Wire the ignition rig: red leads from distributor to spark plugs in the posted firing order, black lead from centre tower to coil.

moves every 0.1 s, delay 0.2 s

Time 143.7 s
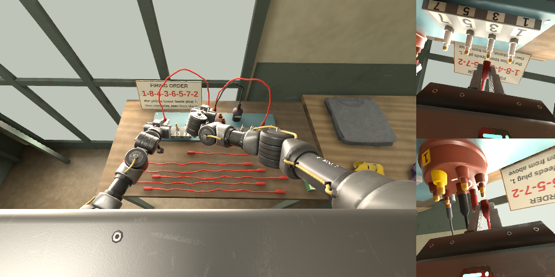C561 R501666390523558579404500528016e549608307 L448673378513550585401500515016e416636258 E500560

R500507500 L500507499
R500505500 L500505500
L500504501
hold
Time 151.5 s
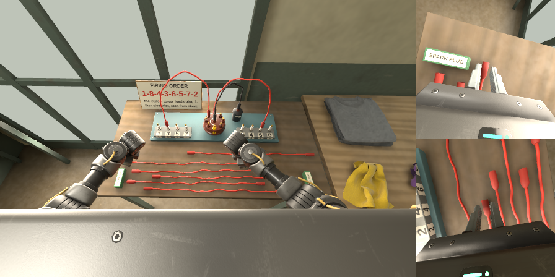C561 R550696330542591499497500400021e575633271 L398695334450587501501500600021e399629264 E500560

L500503500
hold
hold
R500500500500500500479 L500500500500500500479
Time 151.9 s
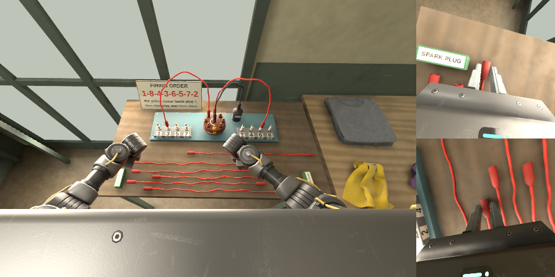C561 R550699330543591499497501400021e574633272 L398699334450586501502500600021e399628265 E500560

hold
hold
hold
hold
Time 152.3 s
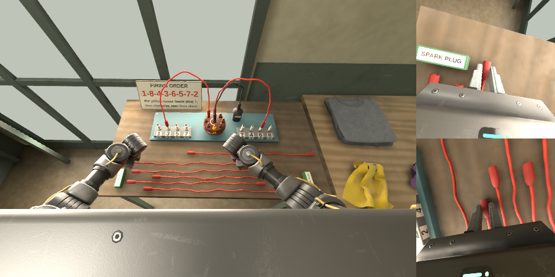C561 R550699331542591499497501400016e574633272 L398699334450586501502500600016e399628265 E500560

hold
R500497500 L501496500501499499500
R501493502501501501500 L501492501502498499500
R501489505505504502500 L502488502505496499500
R502487509508506503500 L503485505508494499500
R503487514512508504500 L504485507511491497500
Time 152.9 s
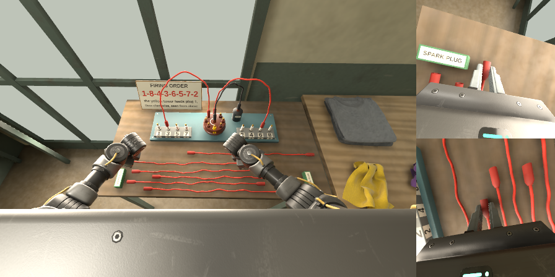C561 R550697331542591500496502400016e575633272 L399697334450587502500498600016e399629264 E500560

R504487518514510505500 L505485509514488496500
R503488519514512506500 L506486509515487495500
R503488519514512507500 L507486510515487495500
R502488519514512508500 L507486510514486495500
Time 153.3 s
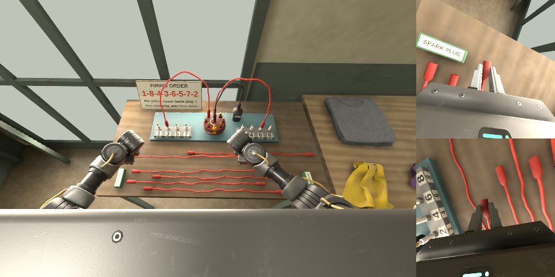C561 R551693336538592509486515402016e579632271 L400692336453588508489485598016e397629262 E500560

R502487517513512508500 L507486510514486494500
R502487515513513509500 L508486510514487493500
R501487511513513509500 L509487510514487493500
R500487506513512509500 L510487511514487493500
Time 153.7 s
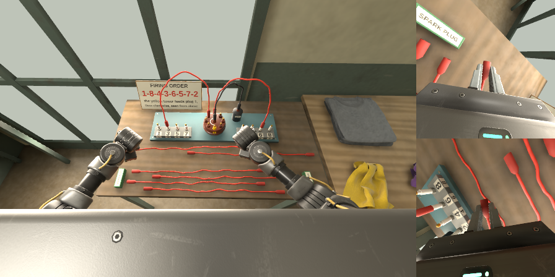C561 R552687344530593521465532412016e583632271 L403686341458589518466466588016e396629260 E500560

R500486503512512508500 L511487511514488492500
R499486501512512509500 L511488509514489492500
R499486500512512509500 L512488508515489491500
R498486499513511509500 L512489505515489491500
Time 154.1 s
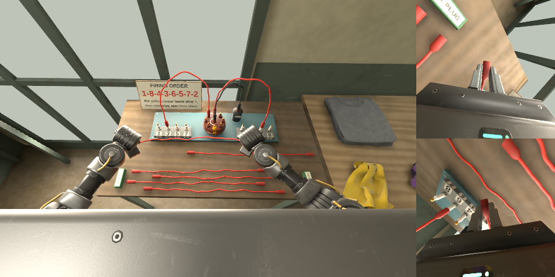C561 R552683346524592532449540424016e588632269 L407681344462589527450456575016e396629259 E500560

R497485500513510509500 L513490503514490490500
R495485500513509510500 L515490502514491490500
R494486500513508511500 L517490502515491489500
R491486500513507512500 L519491501515492489500
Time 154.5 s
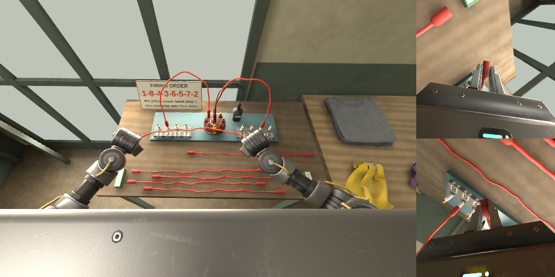C561 R551677346519588544433544441016e595629268 L412677347468586539434450557016e394628256 E500560

R489487501512506512500 L521492502514493488500
R487487502512505513500 L524493503514494487500e502502492
R485487504512504513500 L527494504514494486500e508506490
R482488508512503514500 L529494505514495485500e511507490
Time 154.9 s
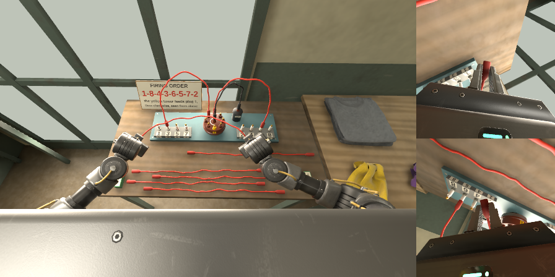C561 R547671347510580559419541457016e603625270 L420673348477581555420453537016e390627254 E500560

R480489513511502515500 L530494508513496485500
R478490521511500516500 L532495511513497484500
R477490526511499516500 L533495514513498484500
R476491531511498516500 L535496516512498484500
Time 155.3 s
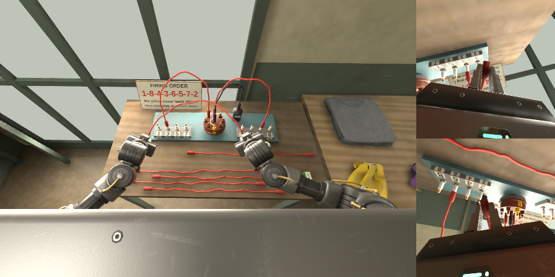C561 R540666351497571571411530467016e604625270 L432671350489573568409465523016e395630250 E500560

R474492534511497517500 L536497518511499484500
R473493536510496517500 L537497519511499483500
R473494538510495517500 L537498520511500484500
R474496538508496514500 L532499523509500486500
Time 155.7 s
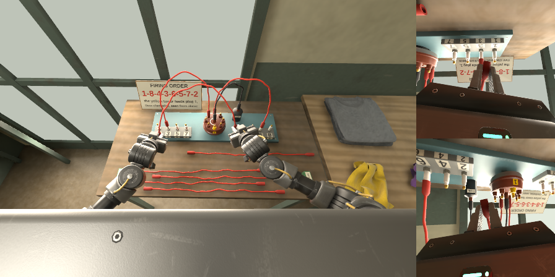C561 R532663361483559579407517468016e599628268 L444669356501564577403481517016e404634248 E500560

R476499537507497511500e480498522 L526500526507500490500
R481501536504498506500 L518502530504500494500
R485504533 L511504531502501497500
R489506527 L505506527
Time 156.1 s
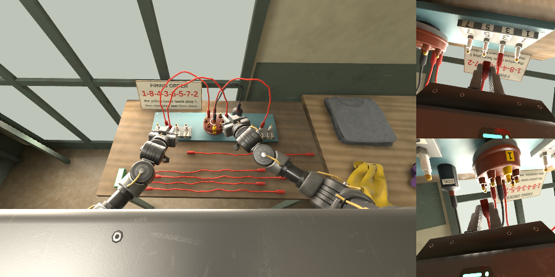C561 R521661376469544584407502465016e592628275 L456669365511552585401498515016e413636251 E500560

R492507520500500500500 L503508521
R495506512 L501506513
R497505507 L501504507
L501502503
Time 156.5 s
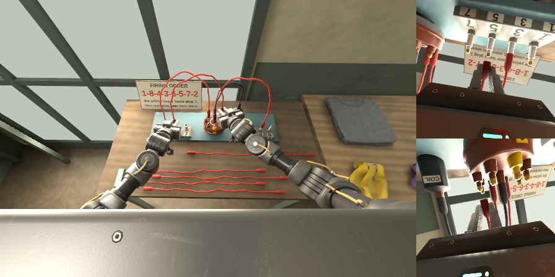C561 R516664388467542584407501464016e584626283 L460671376514550585401500516016e418635260 E500560

hold
hold
hold
R500502500 L499502499
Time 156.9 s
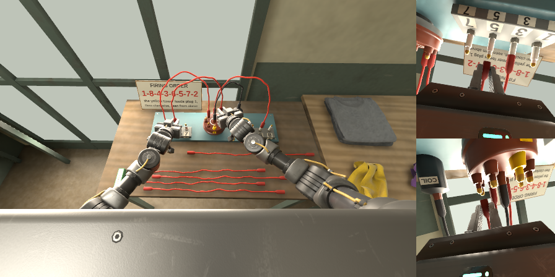C561 R516665389467542584407501464016e582626284 L460672378513550585401500516016e419635262 E500560

R500505500 L499504499500499500500
R499507500 L499507500
R499508499 L500507500
R500507500 L500508500
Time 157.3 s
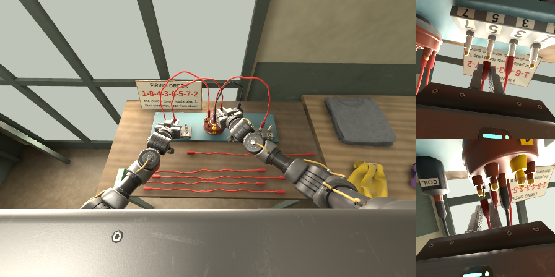C561 R516666390467542584407501464016e582626284 L460673378513550586401500515016e419635262 E500560

R501506500 L500506500
R500504500
L500503499
R500503500499500500500
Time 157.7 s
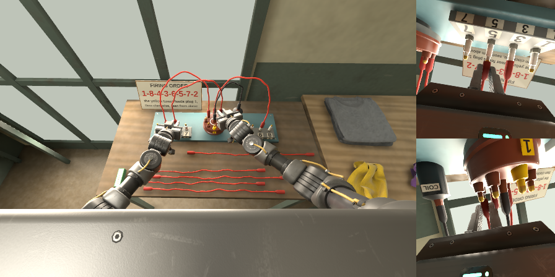C561 R516668390467542585407501464016e580626284 L460676378513550586401500515016e420635262 E500560

hold
hold
R500509500 L500510499
R500515500 L500516499
R500520500 L500521499
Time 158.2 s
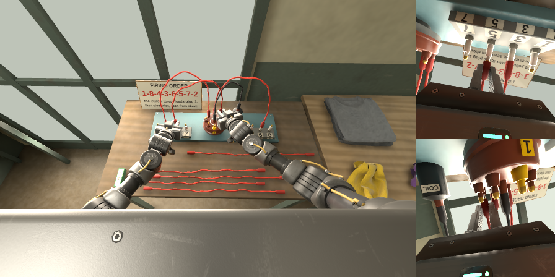C561 R516669390467542585407500464016e580626284 L460676378513549586401500515016e420635263 E500560

R500522500 L500523499
R500522500 L500524500
hold
hold
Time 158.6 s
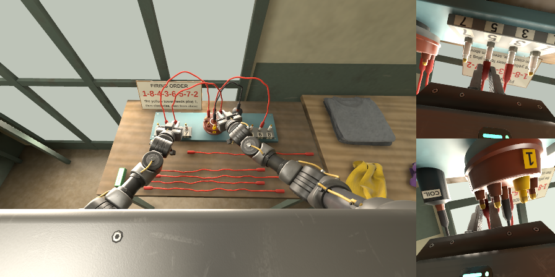C560 R516672392467539586407500464016e577627287 L460678380513546588401500514016e421636265 E500560

hold
hold
hold
hold
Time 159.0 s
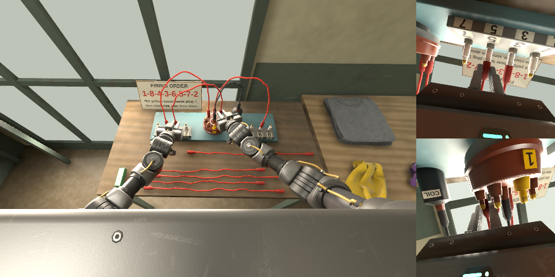C560 R516671392467539586407500464016e577627286 L460678380513546588401500514016e421636265 E500560

hold
R500509500 L500522500
R500500500 L500525500
R499498500 L500526500
hold
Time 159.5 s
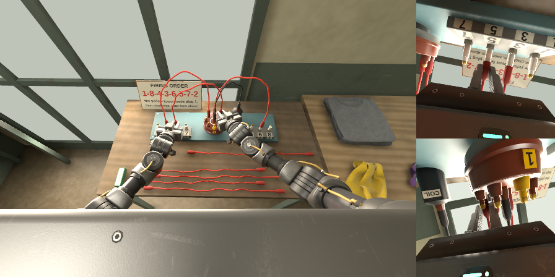C560 R516671391467540586407500464016e578627286 L460678380513546588401500514016e421636264 E500560

R499498499
hold
hold
L499511498e496498504
L499501498
